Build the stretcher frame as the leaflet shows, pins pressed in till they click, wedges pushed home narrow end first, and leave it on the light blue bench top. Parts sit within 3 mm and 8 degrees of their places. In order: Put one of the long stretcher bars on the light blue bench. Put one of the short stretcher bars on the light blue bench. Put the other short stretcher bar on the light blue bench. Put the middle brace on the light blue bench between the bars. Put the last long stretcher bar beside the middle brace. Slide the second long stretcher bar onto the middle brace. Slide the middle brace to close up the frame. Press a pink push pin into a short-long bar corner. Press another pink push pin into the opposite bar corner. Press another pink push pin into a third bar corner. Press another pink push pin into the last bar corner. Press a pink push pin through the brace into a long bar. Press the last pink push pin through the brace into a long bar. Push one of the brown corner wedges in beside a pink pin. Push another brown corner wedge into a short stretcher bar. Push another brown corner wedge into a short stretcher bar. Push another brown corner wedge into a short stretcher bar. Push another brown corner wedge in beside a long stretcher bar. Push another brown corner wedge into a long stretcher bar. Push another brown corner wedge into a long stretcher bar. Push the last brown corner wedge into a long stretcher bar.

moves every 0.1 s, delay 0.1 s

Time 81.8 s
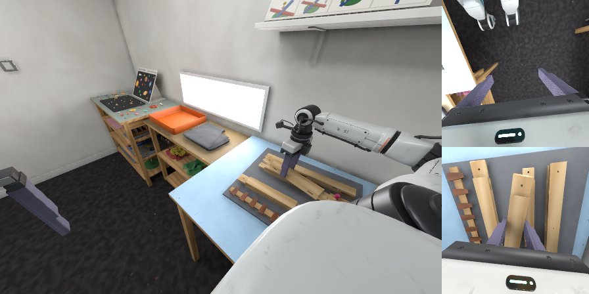C535 R570617365499600500580500559045e614550301 L416570270500600500429500429128e389517201 E455535

R556501480500531499500e512509460
R557501480500531499500e508507466
R557502480499531499500e506505468
R556502480499531500500e504504472
R556501480500531500500e503502475
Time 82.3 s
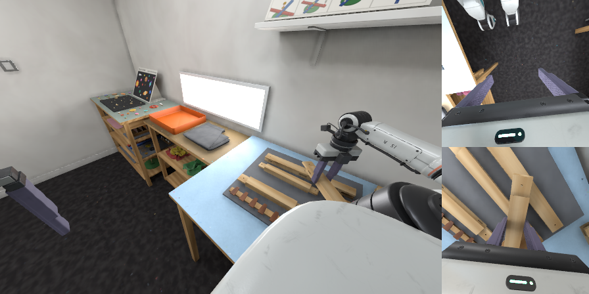C535 R604618354500600500600500497045e620555280 L416570270500600500429500429128e389517201 E455535

R555501480500530499500e502501479
R549501482500527499500e501501485
R540501486500522499500e500501489
R525501492500514499500
R512500496499506499500
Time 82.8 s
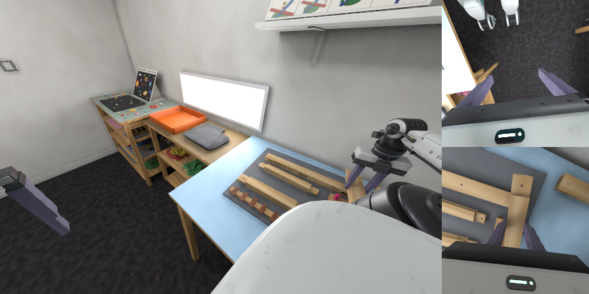C535 R630618345499600500587501450045e621557270 L416570270500600500429500429128e389517201 E455535

hold
R500499500500500500500
hold
hold
B499500500
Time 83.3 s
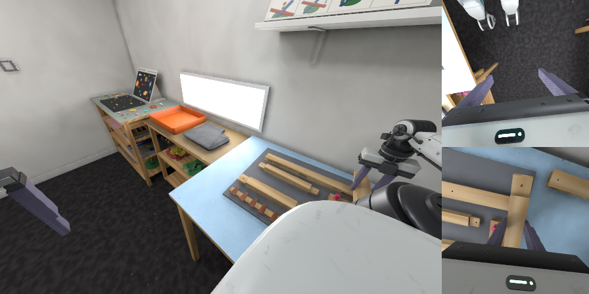C535 R635619343500600500582500442045e621556269 L416570270500600500429500429128e389517201 E455535

B495500500
B488500501
B480500502
B472500503
B465500504
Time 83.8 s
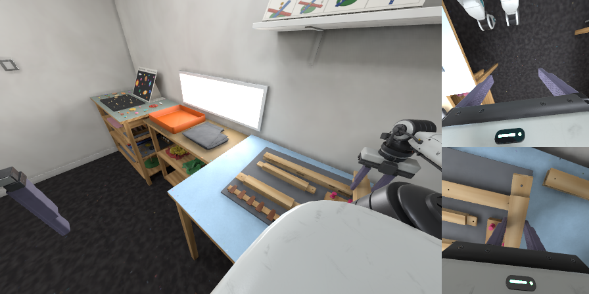C535 R635619343500600500582500443045e622556268 L416570270500600500429500429128e390517200 E455535

B458500505
B451500506
B445499506
B440499506
B437500507
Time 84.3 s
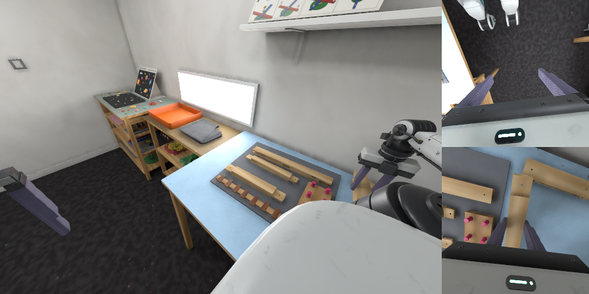C535 R635619343500600500582500443045e621556269 L416570270500600500429500429128e389517201 E455535

B434500507
B431500507
B430499507
B430499508
B431499508
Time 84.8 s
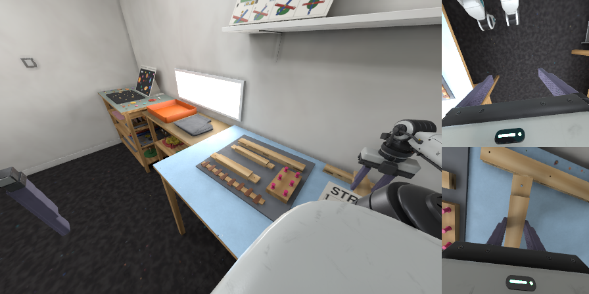C535 R635619343500600500582500443045e624556267 L416570270500600500429500429128e392517198 E455535

B432500508
B435500507
B439500506
B444500506
B449499506
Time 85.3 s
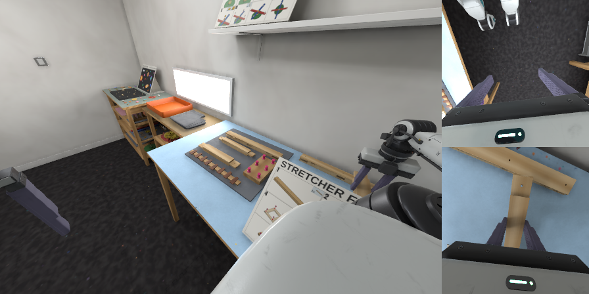C535 R635619343500600500582500443045e621556269 L416570270500600500429500429128e389517202 E455535

B455499505
B461500504
B468500503
B476500503
B485500502
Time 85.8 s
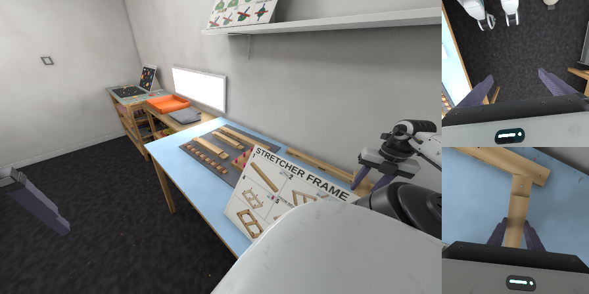C535 R635619343500600500582500443045e621556269 L416570270500600500429500429128e389517202 E455535

B493500501
hold
hold
hold
hold
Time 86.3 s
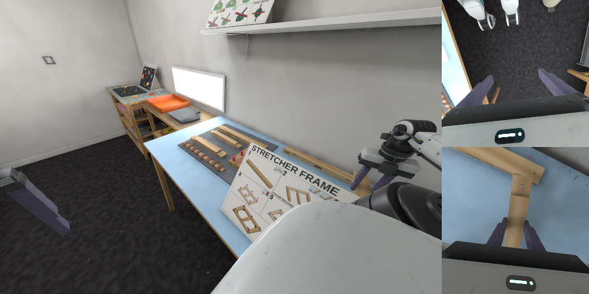C535 R635619343500600500582500443045e621556269 L416570270500600500429500429128e389517201 E455535

R500500500500501500500
R500500499500504500500
R499501498500509500500
R499502497500514500500
R499505498500513500500
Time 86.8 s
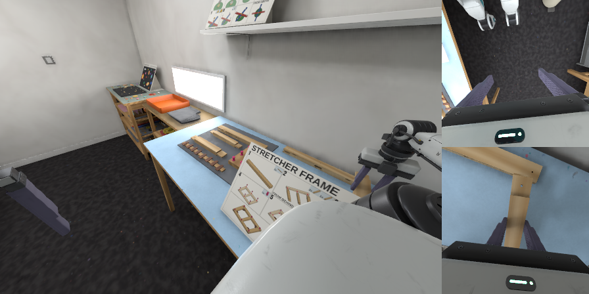C535 R635619343500600500578500437045e621557269 L416570270500600500429500429128e389517201 E455535

R500507498500510500500
R500505499499506500500
R500502499
hold
hold
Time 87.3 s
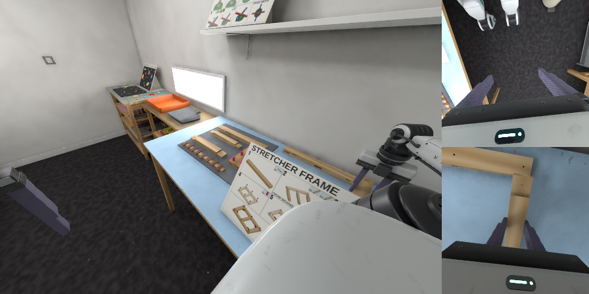C535 R634622342501600500567499425045e621557268 L416570270500600500429500429128e389517201 E455535

R500500500
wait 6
R500503500
R500509499e498508499
R501519498
R501527498501499501500
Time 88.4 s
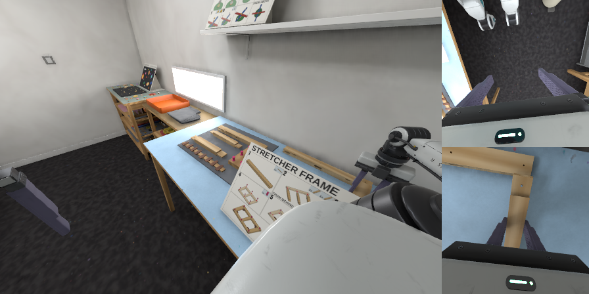C535 R635624342501600500567499426045e621559268 L416570270500600500429500429128e389517201 E455535

R500526499
R500521499
R500514500
R500508500
R502503502
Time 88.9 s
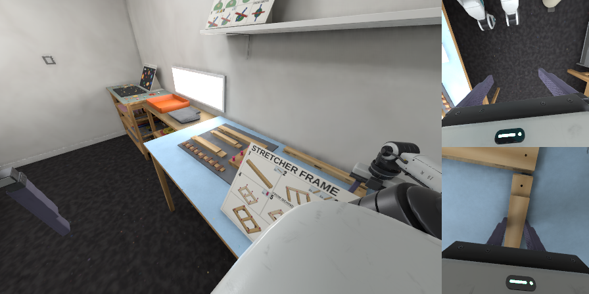C535 R635637341500600500568500426045e620563267 L416570270500600500429500429128e389517201 E455535

R504501503
R505500505
R506500506
R508500507e499502509
R510500508e499502511
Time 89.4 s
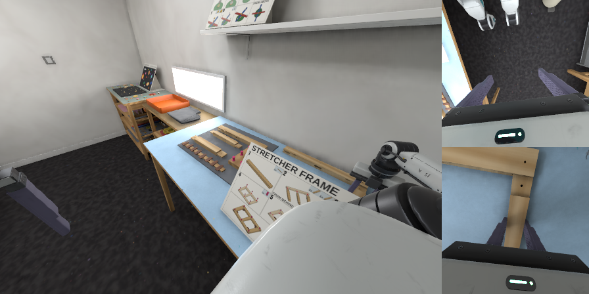C535 R637637344500600500568500426045e620563270 L416570270500600500429500429128e389517201 E455535

R511500510e499500513
R511500511
R511500511
R510500509
R507500506
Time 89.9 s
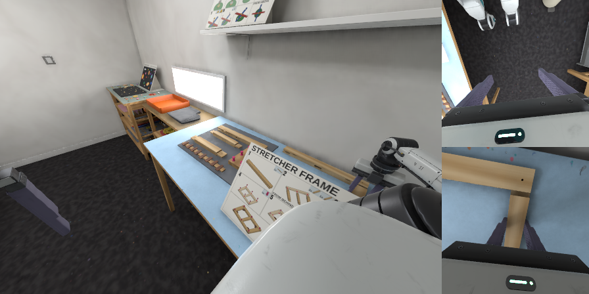C535 R643637349500600500567501426045e619563277 L416570270500600500429500429128e389517201 E455535

R503501504
hold
R501501501
hold
hold
R500501500500500500514
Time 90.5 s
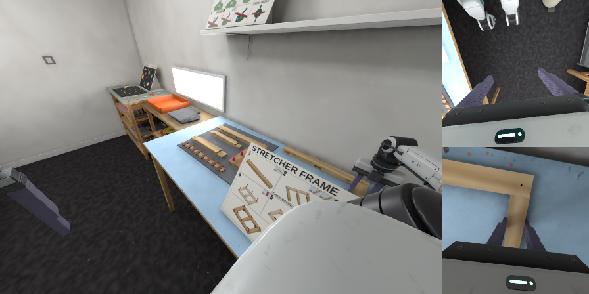C535 R645637350500600500567500426045e619562280 L416570270500600500429500429128e389517201 E455535

hold
hold
hold
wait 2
R500499500
R500498500
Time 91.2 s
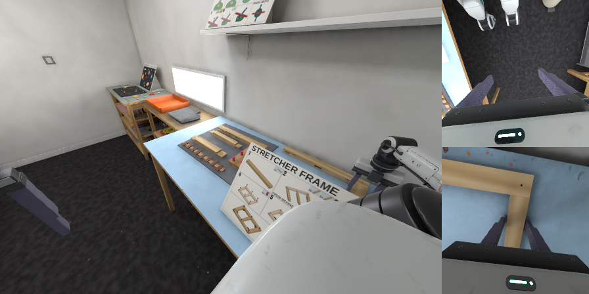C535 R645637350500600500567500426059e619562280 L416570270500600500429500429128e389517201 E455535

R500496500
R500490500
R499483500500499500500
R496478501500498500500e502494498
R490476502500497500496e502495498
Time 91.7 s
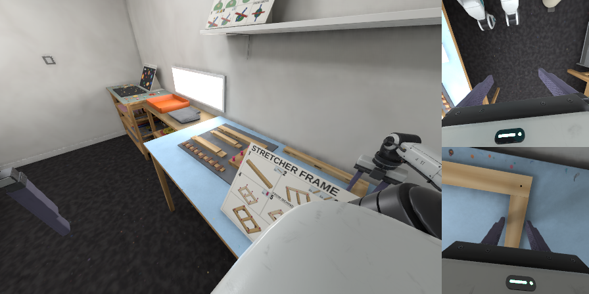C535 R645633350500600500568500427059e619560280 L416570270500600500429500429128e389517201 E455535

R477480505500492500500e502495499
R464486507500487500500e501497499
R454491510500483500500e500499502
R449494511499481501500e499500506
R446495512499480501500e498500512
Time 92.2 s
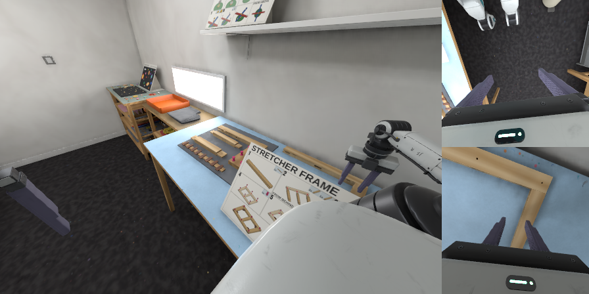C535 R630623354501600501580500441055e620558279 L416570270500600500429500429128e389517201 E455535

R446495512500480501500e498498513
R447496511500481501500e497498516
R448496511500481501500e496497519
R455496510500484501500e496496519
R465497507500487500500e496496517
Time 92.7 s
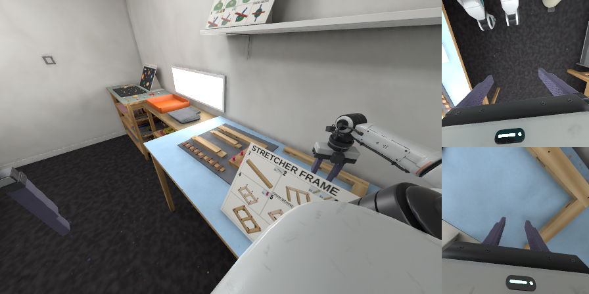C535 R601621360500600500597500474055e619557287 L416570270500600500429500429128e389517201 E455535

R479498504500492500500e497498511
R490498502500497501500
R497500501500499501500
hold
R500500500
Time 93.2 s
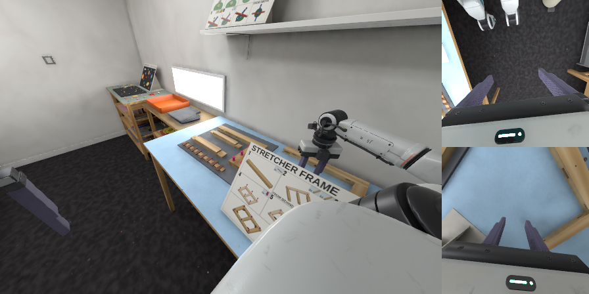C535 R590619362500600500599500487055e617556292 L416570270500600500429500429128e389517201 E455535

hold
B501500500
B506500499
B514500498
B524500497
B533500496
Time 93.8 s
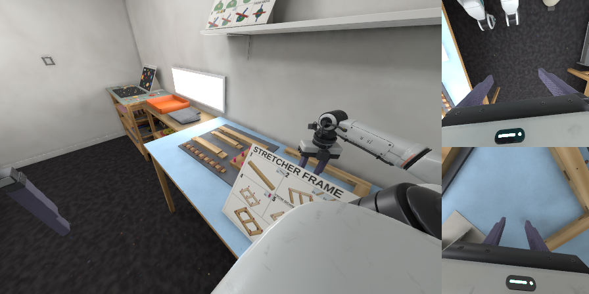C535 R590619362500600501599500487055e618556291 L416570270500600500429500429128e390517201 E455535

B542500495
B549500494
B556499493
B561499492
B565500492
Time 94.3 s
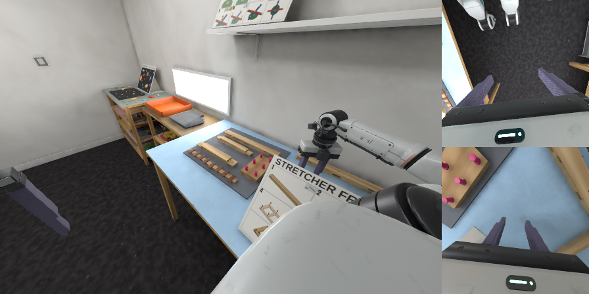C535 R590619362500600501599500487055e619556290 L416570270500600500429500429128e392517199 E455535

B567500492
B567499492
B567499492
B565500492
B561500492
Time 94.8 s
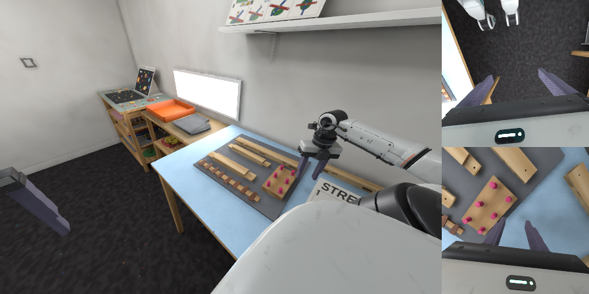C535 R590620362500600500599500487055e620556289 L416570270500600500429500429128e392517198 E455535

B556500493
B550499494
B543499494
B534500495
B525500497
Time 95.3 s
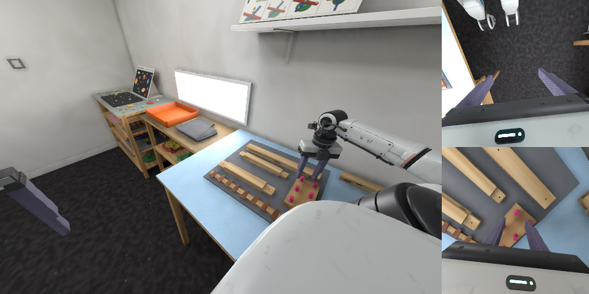C535 R590620362500600500599500487055e619556290 L416570270500600500429500429128e391517199 E455535

B516500498
hold
hold
hold
hold
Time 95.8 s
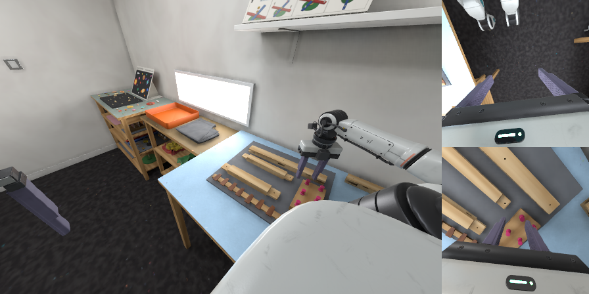C535 R590619362500600500599500487055e617556292 L416570270500600500429500429128e389517202 E455535

hold
hold
hold
R498500500500499500500
R494500502500497500500
R482499504500492500500
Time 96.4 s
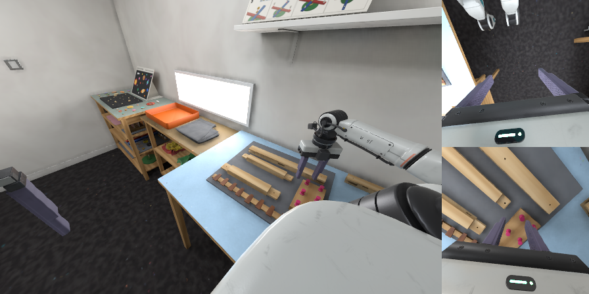C535 R590619362500600500599500488055e617556292 L416570270500600500429500429128e389517201 E455535

R470498507500487500500
R458497510500482500500e490492527
R450496512500479500500e487492531
R446496512500477500500e483489535
R446496512500476500500e479486537
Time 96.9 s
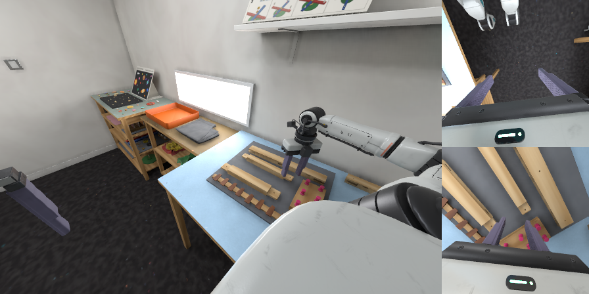C535 R572618366500600500599500515055e613552303 L416570270500600500429500429128e389517201 E455535

R445496512500476500500
R445495513500476501500
R446496513500476501500
R447497512500477501500
R452498511500480500500
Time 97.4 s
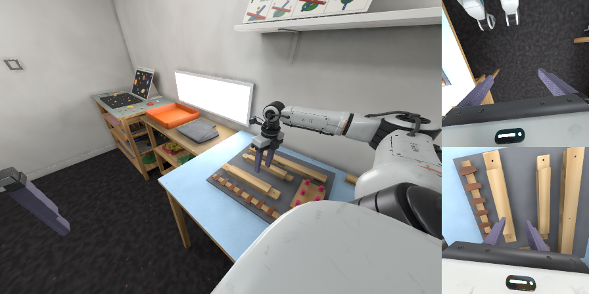C535 R542616373501600500582499557055e598543324 L416570270500600500429500429128e389517201 E455535

R461501509501483500500
R475503506501489501500
R488504503500494501500
R495503502
hold
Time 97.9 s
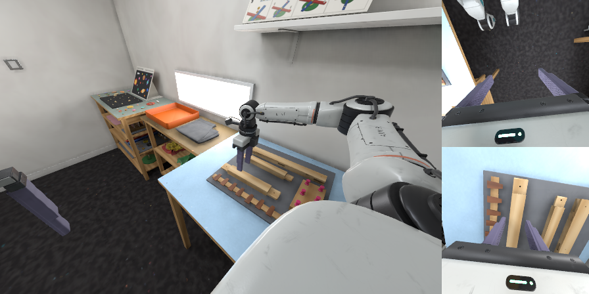C535 R524617376501600500565499576055e584538334 L416570270500600500429500429128e389517201 E455535

hold
hold
hold
R500502500
R500506500
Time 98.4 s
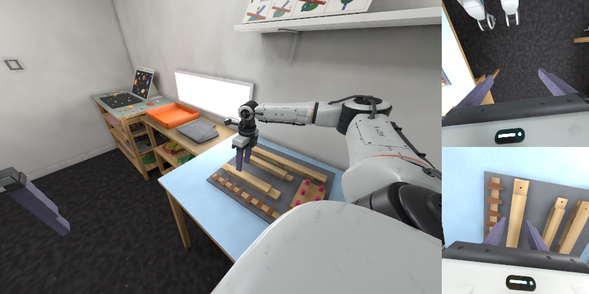C535 R524617377500600500564500577055e584538334 L416570270500600500429500429128e389517201 E455535

R501515501
R501523502
R501526501
R501525501e495501502
R500520501e496500502
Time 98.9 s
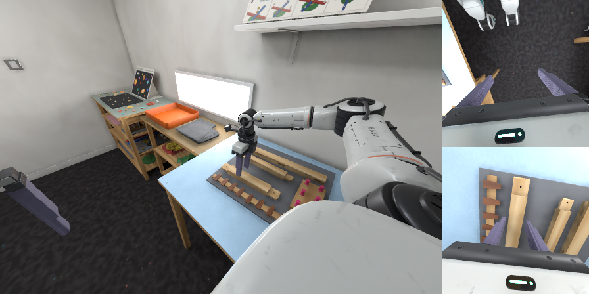C535 R524625377501600500564500577055e583539335 L416570270500600500429500429128e389517201 E455535

R500515501e498501501
R500511500e498501501
R500508500
R500504500
R500501500
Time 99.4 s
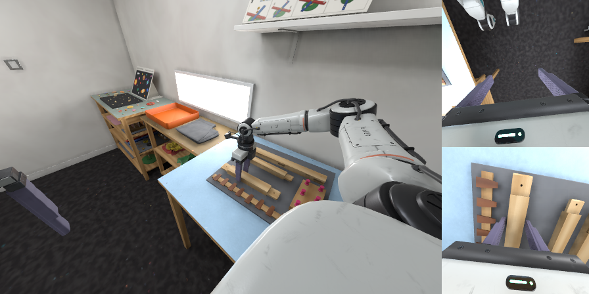C535 R524634377500600500564500577055e580540336 L416570270500600500429500429128e389517201 E455535

R500500500
R500500500500500500460
R500500500500500500460
R500500500500500500460
R500500500500500500460
R500500500500500500490
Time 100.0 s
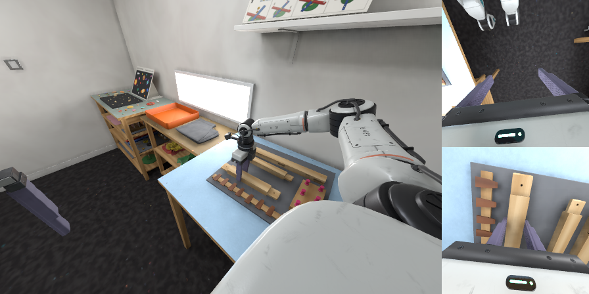C535 R524635377500600500564500577045e580540336 L416570270500600500429500429128e389517201 E455535

R500500500500500500490
R500500500500500500490
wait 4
R500498500
R500496500
R500488500
R500479500
R500471499
R502468499500501500500
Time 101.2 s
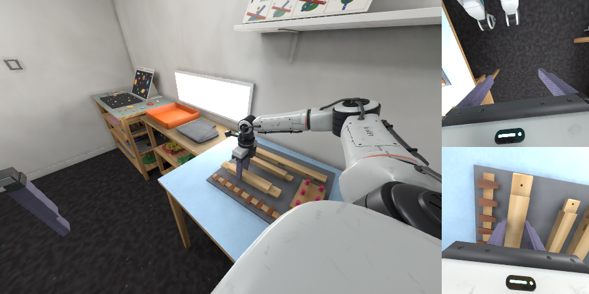C535 R524630377500600500564500577045e582539335 L416570270500600500429500429128e389517201 E455535

R511472496500505500500
R522479493499510500500
R536489489499516500500
R547496485500520500500
R554500483500523500500
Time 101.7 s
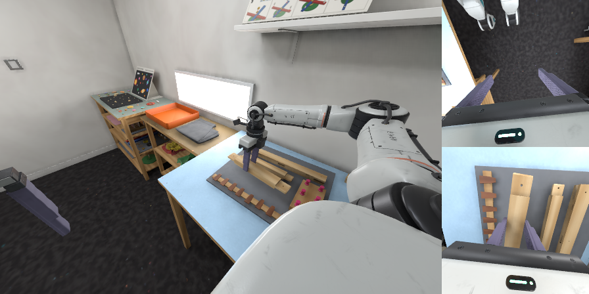C535 R531617375500600500572500570045e593540328 L416570270500600500429500429128e389517201 E455535

R556501483499524500500e534522461
R556502482499525499500
R555502482499525499500
R556502482499524499500
R556502482499524500500e518515459
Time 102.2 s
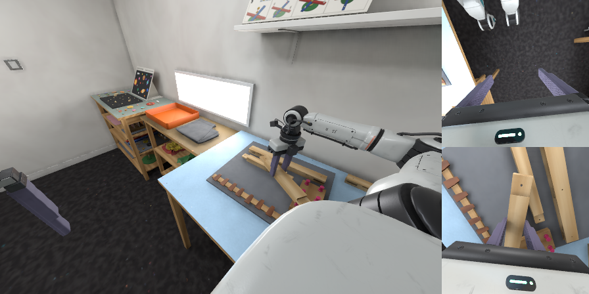C535 R564618365500600501596500527045e611551306 L416570270500600500429500429128e389517201 E455535

R557502482500525499500e514514460
R556501483500525499500e511511462
R556501483499524499500e508507466
R556502482499524500500e506505469
R556502483500524500500e504505473
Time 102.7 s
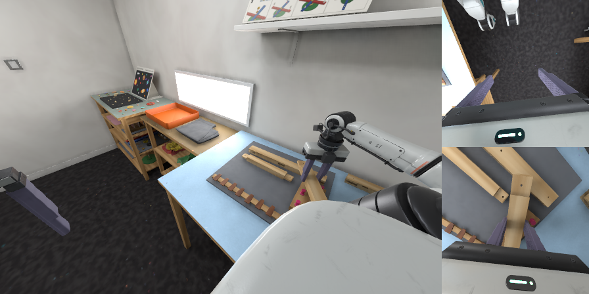C535 R591618357500600501599501485045e619558285 L416570270500600500429500429128e389517201 E455535

R555501483500524499500e503503476
R553502483499523499500e502501481
R549503485499521499500e501500485
R536505489500516499500e500501490
R522507493500510499500
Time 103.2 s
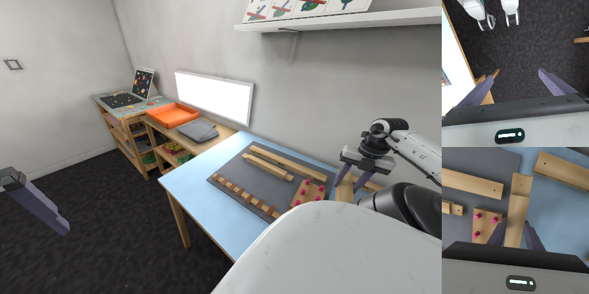C535 R621620347499600500582500443045e620559272 L416570270500600500429500429128e389517201 E455535

R510505497
R503502499500501500500
hold
R499500500
hold
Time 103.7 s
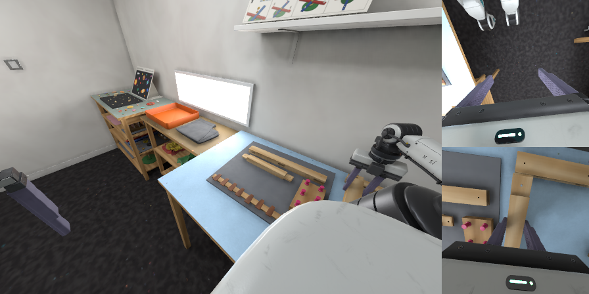C535 R630622345500600500574500433045e620560270 L416570270500600500429500429128e389517201 E455535

hold
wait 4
R500503500
R501509501
R502519502499501500500
R502526502
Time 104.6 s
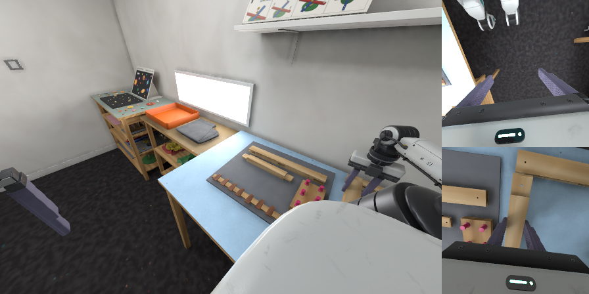C535 R630625345500600500574500433045e620561271 L416570270500600500429500429128e389517201 E455535

R501526502500501500500e497511502
R501522502e497511502
R500516502e498508501
R500510503
R501505504
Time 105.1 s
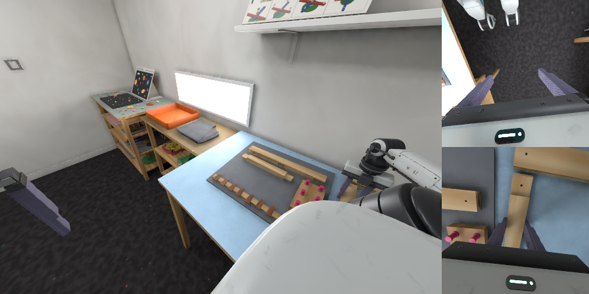C535 R631636346501600499574499432045e619564273 L416570270500600500429500429128e390517202 E455535

R502502506
R504501508
R505501510
R507501512
R508501513
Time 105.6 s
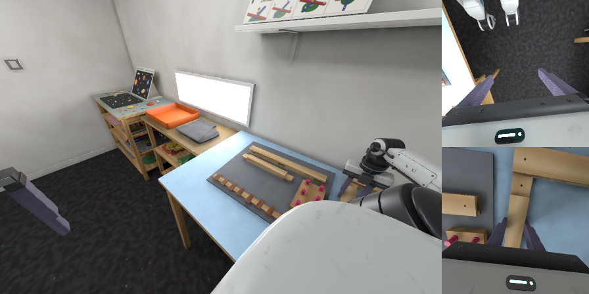C534 R634637348500600499574499432045e620564275 L416570270500600500429500429128e390517202 E455535

R509501514
R510501514
R510501513
R509501510
R507501506e497502510
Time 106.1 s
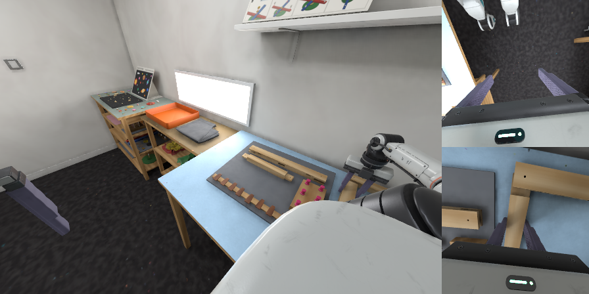C535 R638637354500600500573500432045e618562282 L416570270500600500429500429128e389517201 E455535

R505501503
hold
hold
R500501500
hold
R500501500500500500514
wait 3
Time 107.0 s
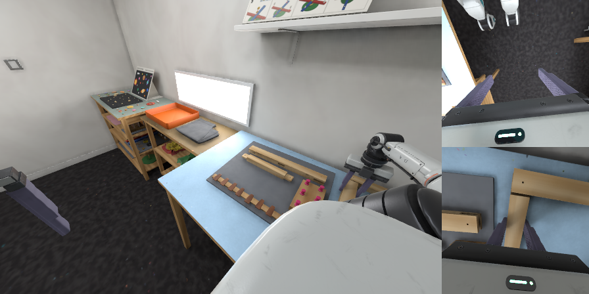C535 R640637356500600500573500432045e618563285 L416570270500600500429500429128e389517201 E455535

R500501500
hold
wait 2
R500499500
R500496500
R500489500
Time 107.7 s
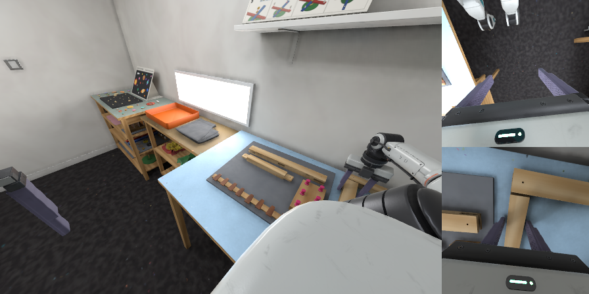C535 R640637356500600500573500432059e617563285 L416570270500600500429500429128e389517201 E455535

R499483501500501500500
R495477503500503500500
R489475504499506500488
R477479510500513500500e500497505
R465486516500520500500e497503509
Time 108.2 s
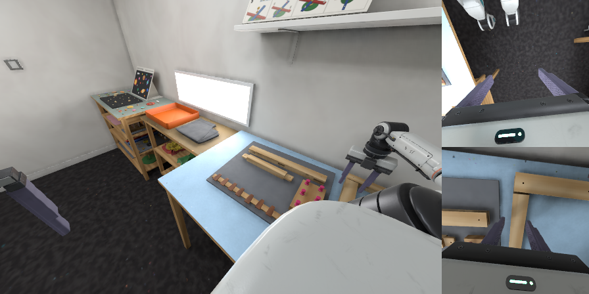C535 R637626357500600499568499427059e619559284 L416570270500600500429500429128e389517201 E455535

R456490520500525500500e495504515
R451493521500528500500e494503518
R449494522500530501500e493501521
R450493522500530501500e492499524
R449493523500530501500e490497526
